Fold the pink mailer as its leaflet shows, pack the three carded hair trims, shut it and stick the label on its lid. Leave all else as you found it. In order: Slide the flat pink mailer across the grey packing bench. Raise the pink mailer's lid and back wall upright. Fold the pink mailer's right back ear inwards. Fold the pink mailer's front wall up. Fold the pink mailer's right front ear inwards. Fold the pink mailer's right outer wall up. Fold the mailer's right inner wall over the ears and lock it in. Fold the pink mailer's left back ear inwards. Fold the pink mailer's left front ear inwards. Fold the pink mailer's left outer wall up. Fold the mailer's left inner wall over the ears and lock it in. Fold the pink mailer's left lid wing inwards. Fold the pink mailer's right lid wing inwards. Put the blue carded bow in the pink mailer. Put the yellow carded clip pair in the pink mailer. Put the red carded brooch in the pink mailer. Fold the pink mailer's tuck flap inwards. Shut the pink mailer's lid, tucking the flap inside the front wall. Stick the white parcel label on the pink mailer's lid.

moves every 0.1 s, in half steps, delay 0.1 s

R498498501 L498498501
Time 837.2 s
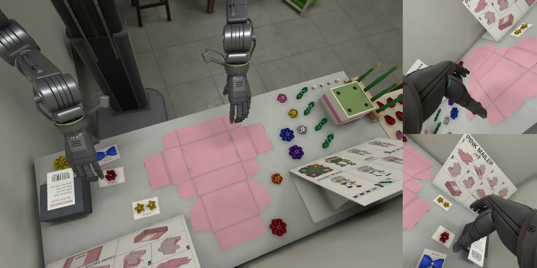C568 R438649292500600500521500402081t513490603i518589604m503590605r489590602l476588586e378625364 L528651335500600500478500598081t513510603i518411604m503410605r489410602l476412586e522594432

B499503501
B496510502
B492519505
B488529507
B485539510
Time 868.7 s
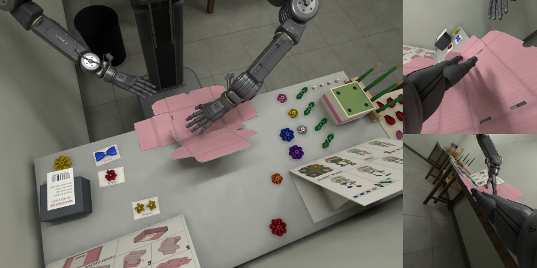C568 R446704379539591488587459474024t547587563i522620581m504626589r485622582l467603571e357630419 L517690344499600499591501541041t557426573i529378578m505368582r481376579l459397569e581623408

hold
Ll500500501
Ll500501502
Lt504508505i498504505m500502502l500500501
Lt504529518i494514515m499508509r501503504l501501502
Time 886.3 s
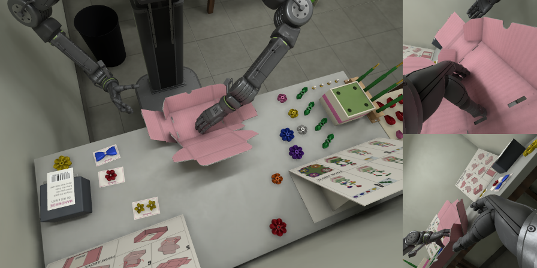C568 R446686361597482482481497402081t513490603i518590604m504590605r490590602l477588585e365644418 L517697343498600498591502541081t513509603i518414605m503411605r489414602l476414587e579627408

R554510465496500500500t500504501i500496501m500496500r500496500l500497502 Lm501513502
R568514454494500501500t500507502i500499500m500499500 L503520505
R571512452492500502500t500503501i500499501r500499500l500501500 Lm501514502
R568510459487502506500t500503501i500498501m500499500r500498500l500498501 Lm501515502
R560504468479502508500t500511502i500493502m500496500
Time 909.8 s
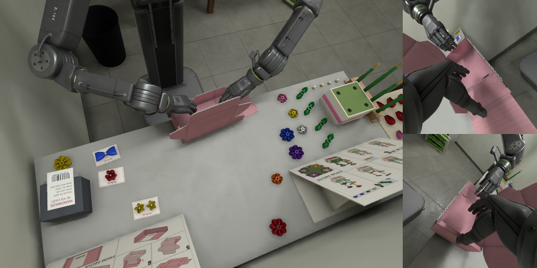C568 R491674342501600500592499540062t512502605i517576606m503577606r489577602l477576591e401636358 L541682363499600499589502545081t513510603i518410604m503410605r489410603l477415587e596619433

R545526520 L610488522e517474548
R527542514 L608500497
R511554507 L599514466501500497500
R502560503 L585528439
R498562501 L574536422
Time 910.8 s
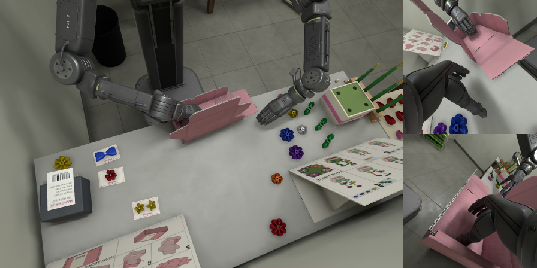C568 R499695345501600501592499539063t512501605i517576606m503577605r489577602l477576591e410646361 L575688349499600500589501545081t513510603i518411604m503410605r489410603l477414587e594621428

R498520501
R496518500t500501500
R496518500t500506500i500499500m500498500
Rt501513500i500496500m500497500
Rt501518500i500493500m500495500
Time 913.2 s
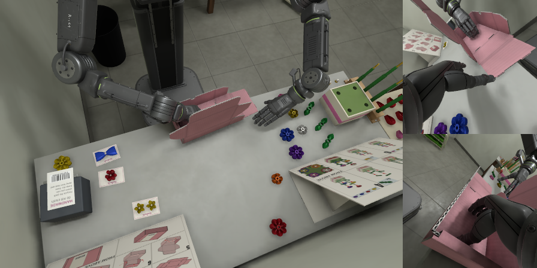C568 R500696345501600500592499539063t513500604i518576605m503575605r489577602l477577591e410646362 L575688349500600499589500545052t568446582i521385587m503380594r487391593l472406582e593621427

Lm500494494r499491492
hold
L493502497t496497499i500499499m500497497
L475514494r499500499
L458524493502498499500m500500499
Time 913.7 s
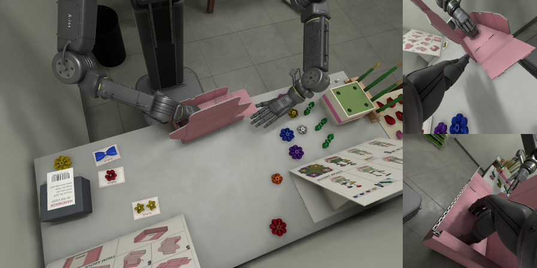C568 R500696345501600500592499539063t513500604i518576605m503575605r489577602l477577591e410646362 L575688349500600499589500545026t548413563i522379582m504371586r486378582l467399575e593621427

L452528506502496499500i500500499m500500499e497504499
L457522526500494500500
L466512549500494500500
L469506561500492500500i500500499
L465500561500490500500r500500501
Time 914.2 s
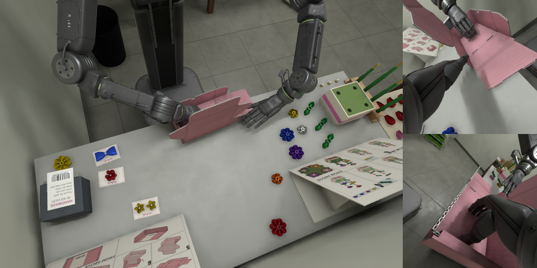C568 R500696345501600500592499539063t513500604i518576605m503575605r489577602l477577591e411646362 L566693354500600500588500548024t547413563i522381584m504371585r485378581l467399574e595621431

L455500557500490500500i501498498m500500501
L442500547500490500500i503498497
L432500534500488500500
L425498520500484500500i503498497r500499499
L423498507500480500500i503498497
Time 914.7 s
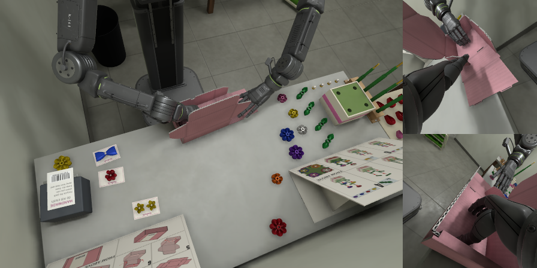C568 R500696345501600500592499539063t513500604i518576605m503575605r489577602l477577591e411646362 L557693363501600500584499554025t547413563i521381583m504371586r485378582l467399574e597620438

L422500498501472502500m500499499
L424500490501464502500i499500500m501499499r500499499
L427500484499456503500m502499499
L436498483498456501500m502499498
L456498485498468501500m501498498r500500499l500498498e489520486
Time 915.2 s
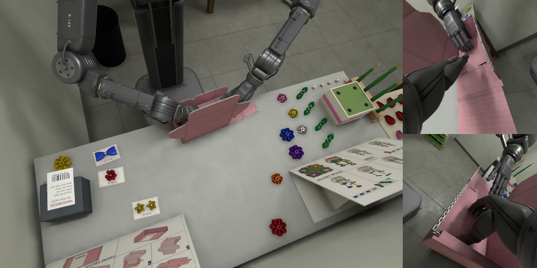C568 R500696345501600500592499539063t513500604i518576605m503575605r489577602l477577591e411646362 L542693364501600500570499571026t547413563i523379580m503371586r485378582l467398574e596621436

L480494491r500500499e497504490
L506476487500498500500m499499498l499498497
L524456485500508500500m499499498l500499498
L542442493500512500500r498499499
L555446509500512500500m500499498l499498497
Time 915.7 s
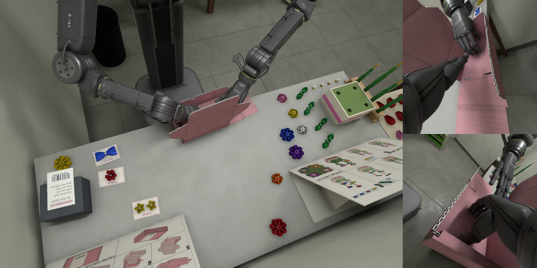C568 R500696345501600500592499539063t513500604i518576605m503575605r489577602l477577591e411646362 L538690361500600500561500579025t547413563i522379581m504372587r487379583l467398574e596622434

R495518503502500499500 L568460538
R495518503 L573478563m500499498l498495494
L572494585m500500499l499497495
L557504594500496500500m500500499r501500500l500498498
L523512603500494500500m500500499l500501500
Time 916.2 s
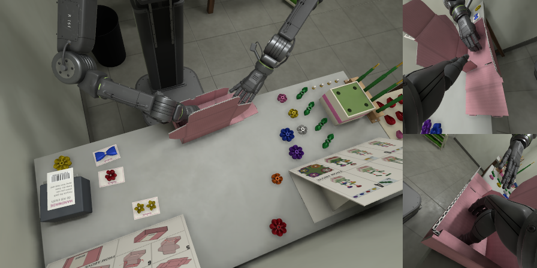C568 R500696345501600500592499538063t513500604i517576605m503575605r489577602l477577591e410646362 L551683369500600499565500576024t547413563i522379581m504374589r485378581l466397572e600613447

L490518607500492500500m500496495
L468522609502490499500l500500499
L458522608502490499500
L457522606503488501500
L458520600501490502500
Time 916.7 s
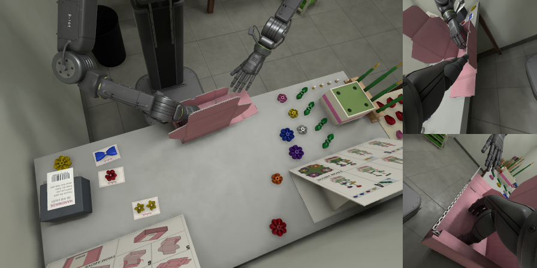C568 R500696345501600500592499538063t513500604i517576605m503574605r489577602l477577591e411646362 L551687394501600499560500580024t547413563i522379581m504374589r486378581l467398572e601607467

L470512570
hold
L494502509
hold
hold
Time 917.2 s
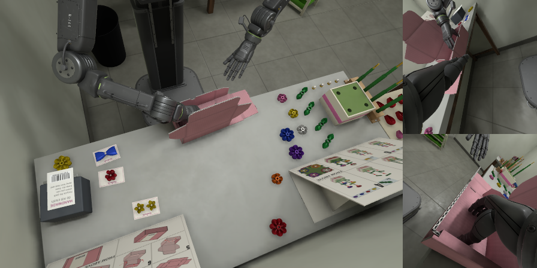C568 R500696345501600500592499538063t513500604i517576605m503574605r489577602l477577591e411646362 L546689405500600499557501582024t547413563i522379581m504374589r486378581l467397572e600606472

L495502496
L480510486
L465518472
L466520460500502500500
L483518452499504498500
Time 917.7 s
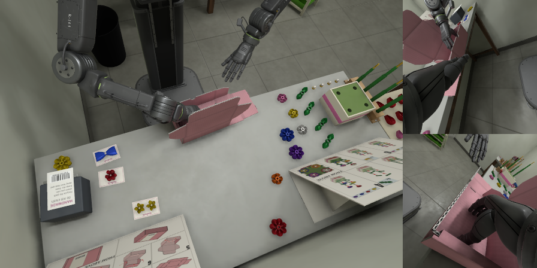C568 R500696345501600500592499538063t513500604i517576605m503574605r489577602l477577591e411646362 L544690403500600500557500582024t547413563i522379581m504374589r486378581l467397572e600609469

L507510446499510498500
L523504442500514500500e505502457
L530498433500518500500e505496450
L526498428500522500500r499500500
L517498424500530500500r498500500
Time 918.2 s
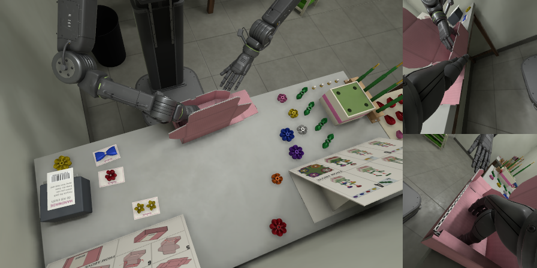C568 R500696345501600500592499538063t513500604i517576605m503574605r489577602l477577591e411646362 L544693392500600500563500578024t547413563i522379581m504374589r487379582l467397572e601613459

L506498426500536500500r497500500
L499498428500542500500
L489498432499546498500
L480498437500548500500m499497495r501500500
L472498442500548500500m499496495
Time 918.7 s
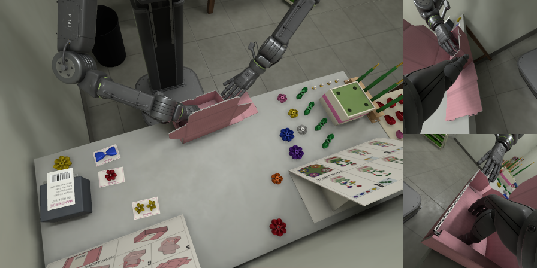C568 R500696345501600500592499538063t513500604i517576605m503574605r489577602l477577591e411646362 L546693377500600500581500559024t547413563i522379581m504374590r484379582l467397572e600614444

L461498451500548500500m499496494
L455498460499546498500m500497496
L463500473499534498500m500500499
L478496490i501499499l500501501
L490478511500502500500m500500499l500499500
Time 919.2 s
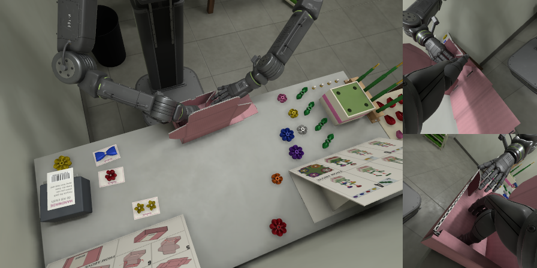C568 R500696345501600500592499538063t513500604i517576605m503575605r489577602l477577591e411646362 L539692367500600499596500528023t547413563i521380582m504374589r485379582l467397572e595618429

L497458530500492500500i502499499m500497496e519470531
L501450544499482503500i502498498m500496495
L504456553497476507500
L508476556495468510500i503499499l500499499
L513494556492464514500i500501501
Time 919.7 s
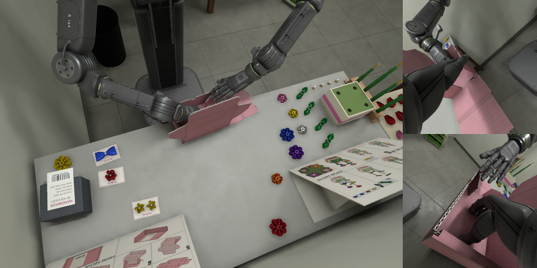C568 R500696345501600500592499538063t513500604i517576605m503575605r489577602l477577591e411646362 L539685374499600498593502536024t547413563i523378580m503374589r485379582l466396571e599613440

L516508553490462515500
L516516553490462515500
L516518553490460515500
L516520553489460516500
L516518553489460516500
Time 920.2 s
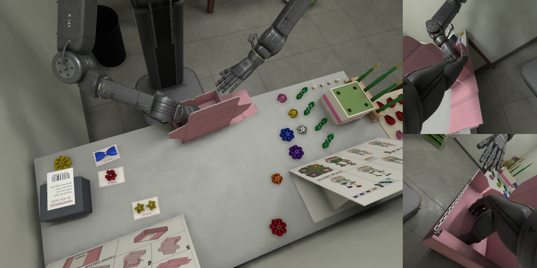C568 R500696345501600500592499538063t513500604i517576605m503575605r489577602l477577591e411646362 L542686384491599491580513558024t547413563i523380581m504374589r485379582l466396570e601611454

L515518552490462515500
L504518542491468512500
L494520529492476507500
L487520517493480504500
L487520513494480501500
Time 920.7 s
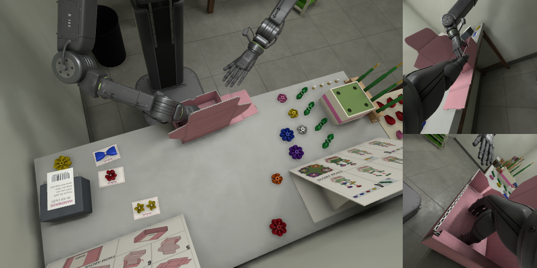C568 R500696345501600500592499538063t513500604i517576605m503574605r489577602l477577591e411646362 L544690393484597480561525575024t547413563i523380581m504374589r485379582l466396570e600610468

L488522514492478502500e477544547
L484526517490474503500e469552556
L482530520489470505500
L478534522487464506500
L479540527487458506500
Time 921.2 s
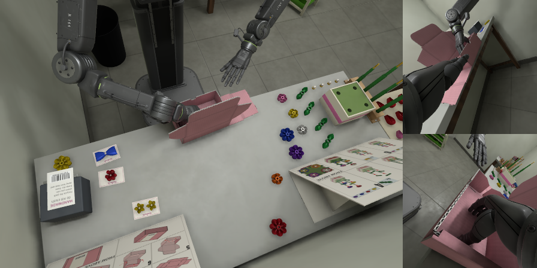C568 R500696345501600500592499538063t513500604i517576605m503574605r489577602l477577591e411646362 L541695396486595472548531582024t547413563i523380581m504374589r485379582l466396570e595621478

L477544528487454506500
L474550527486452504500
L470554520486452504500
L464560510487452501500
L461562498487452501500
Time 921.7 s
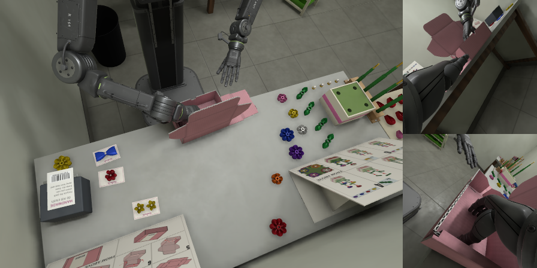C568 R500696345501600500592499538063t513500604i517576605m503574605r489577602l477577591e411646362 L536704401492591459519542589024t547413563i523380581m504374589r485379582l466396570e568640501

L458564488488450500500
L462562476490454499500
L471556459493462500500
L486542443496472500500
L503526432
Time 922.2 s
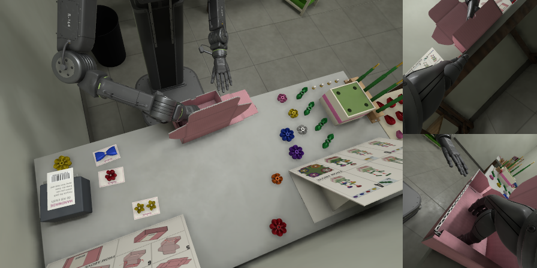C568 R499696345501600500592499538062t512501604i517576605m503575605r489577602l477577591e411646362 L530717398507587451489549586024t547413563i523380581m504374589r485379582l466396570e519655504

L519500442
L528472465501502502500e586516495
L526462489503504501500e595500515
L516472500
L505488501500502500500
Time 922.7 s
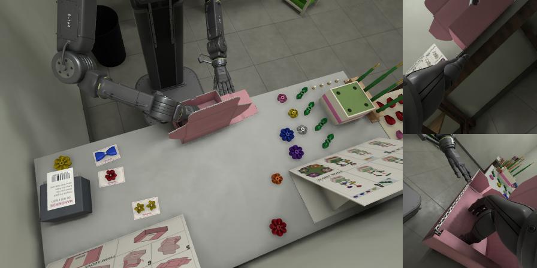C568 R499696345501600500592499538062t512501605i518576605m503575605r489577602l477577591e411646362 L533716388510587451484549585024t547413563i523380581m504374589r485379582l466396570e522660498

hold
hold
Lr499499499
L502496499500502500500
L513478499504512500500
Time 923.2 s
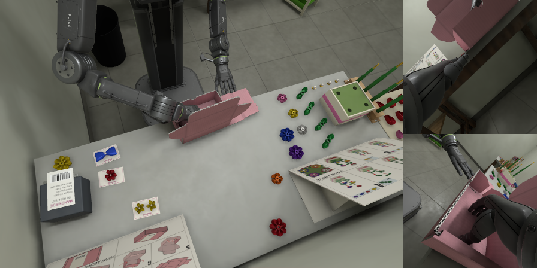C568 R499696345501600500592499538062t512500605i518576605m503575605r489577602l477577591e411646362 L533715389509587451485549586024t547413563i523380582m504374589r485379582l466396570e525660498

L525458499510522501500i500499499
L531446497513532502500
L529446494514538501500
L523450491514542501500i498497497
L516454488513544499500
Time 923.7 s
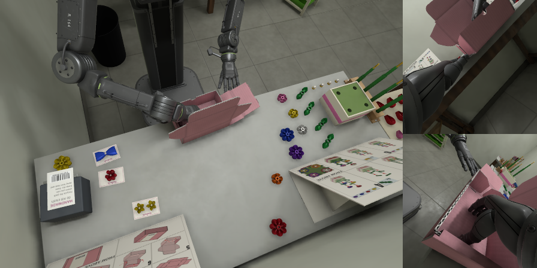C568 R499696345501600500592499538062t512500605i518575605m503575605r489577602l477577591e410646362 L538707389501590457501543590023t547413563i523382584m504374589r485378582l466396570e562651495

L510460485513546499500i499498497r501500500
L505464481511546498500i500497496
L498470478509546499500i501496495
L492474472506546499500i502495494
L486480469504546500500i503495494
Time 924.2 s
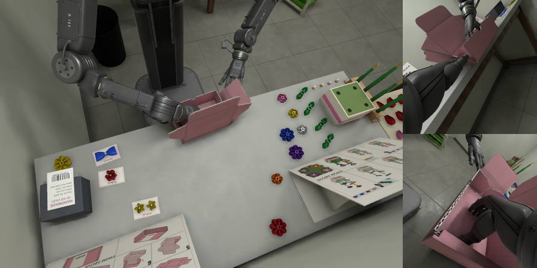C568 R500696345501600500592499538062t513500605i518575605m503575605r489577602l477577591e410646362 L539700386490593465528536589023t547413563i520382584m504374589r485378582l466396570e584638481

L484484465502544499500i503495494
L489490474500530500500i503496495
L493492485500514500500
L498500504500492500500
L502506520500476500500i505496494
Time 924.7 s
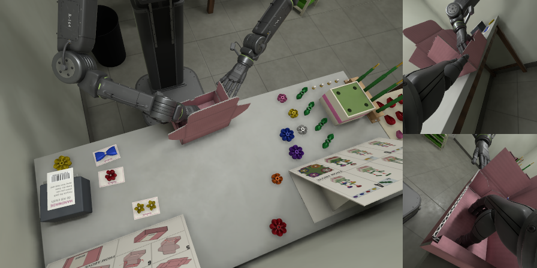C568 R500696345502600500592498539064t512498604i518575605m503574605r489577602l477577591e410646362 L537697381482594470550535579024t547413563i519380582m504374589r486378582l466395570e594629465

L509510530500464500500i506497495
Rt501508501 L521512539502462499500i505499498
L537514557502478499500i504500500
Rm500501501 L552518578500496500500i502501502
L552514581496506509500
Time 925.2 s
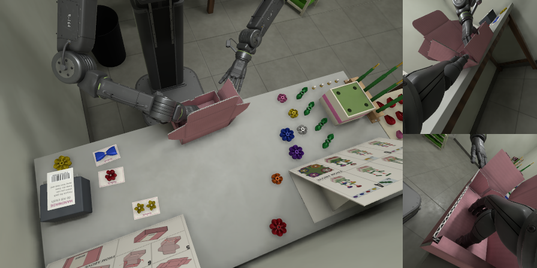C568 R499696345502600500592499539065t512498604i518576605m503575605r489577602l477577591e410646362 L540699387487594468533534588026t547413563i525376577m504374589r486378582l466395570e588634478

Rt501508501i500498501 L543508570496504521500i498502503
Rt501509501 L527500544495496534500i497502503
L515496524495490538500
Rt501512500i500497500 L506492510494484544500
Rt501515500i500495500m500499500 L502490503494482544500i499501501m500501500
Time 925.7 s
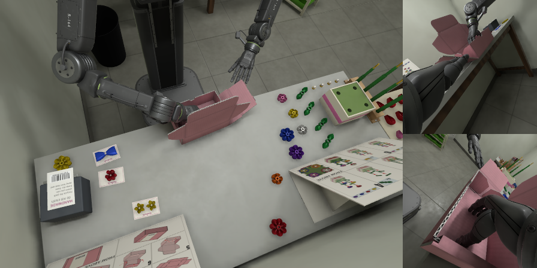C568 R499696345502600500592498539064t512498604i517576606m503575605r489577602l477577591e410646362 L548700400473590465527542586025t547413563i523379580m504374589r486378582l466395570e585628491

Rt501517500i500494500m500498500 L500490500495482545500
Rt501514501i500495500m500499500 L499490498494484544500
Rt501509501i500497500 L497490499494484544500m500495494
Rt501506501i500498500m500501501 L497490499494482544500e466528518
Rt501503500i501500500 L496490498494482544500m500495494e465530516
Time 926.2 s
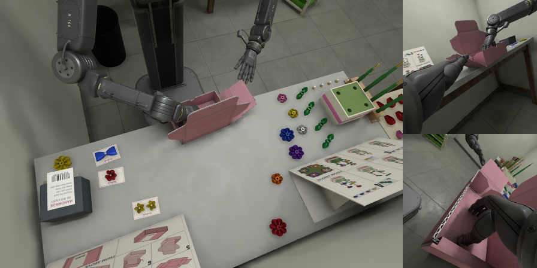C568 R499696345501600500592499538058t512504604i517574605m503574605r489577602l477577591e411646362 L547697400451575457502551586023t547413563i522380582m504376592r486378582l466395570e580632496

Rt501502500i500501500 L496490498495482543500e466530514
Rt501501500 L496492498495484543500
Rm500502500 L495492499494484544500
L495492499494484544500
Rt501500500i500502500 L495492499494482544500
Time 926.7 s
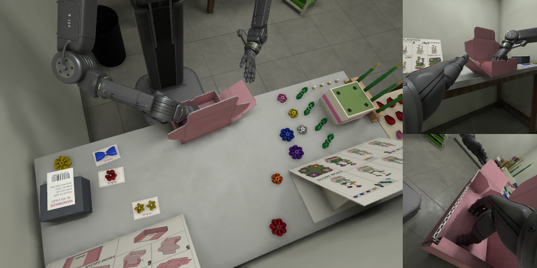C568 R499696345501600500592499539058t512503604i517574605m503574605r489577602l477577591e411646362 L546694400435553446472550582024t547413563i522380582m504374589r486378582l466395570e572639499

L495490499494482544500
Rt501500501 L493492497494484544500
L493490497494484544500
L493492497494484544500
L492492498495482543500
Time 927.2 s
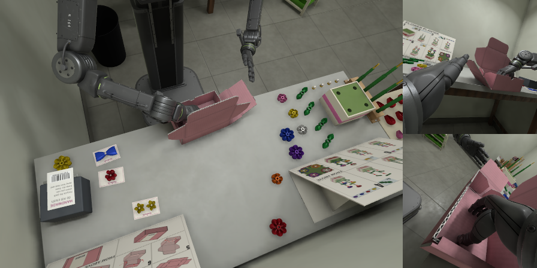C568 R499696345501600500592499539059t512504604i517574605m503575605r489577602l477577591e411646362 L545692399429531436450542576024t547413563i522380582m504374589r486378582l466395570e566643500

L492492498495482543500
L492492498494484544500
L492490498494484544500
L492490498494484544500
L492490498495482545500
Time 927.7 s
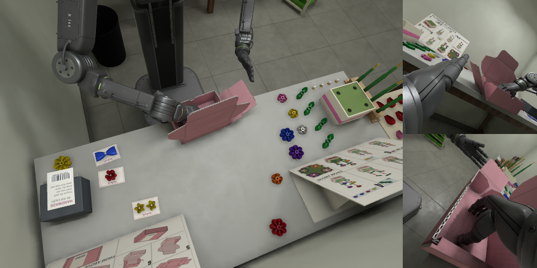C568 R499696345501600500592499539059t512504605i517574605m503575605r489577602l477577591e411646362 L544689399432505427430526567024t547413563i522380582m504374589r486378582l466395570e559648501

L492492498494482544500
L492492498494484541500
L493494497497490530500
hold
hold
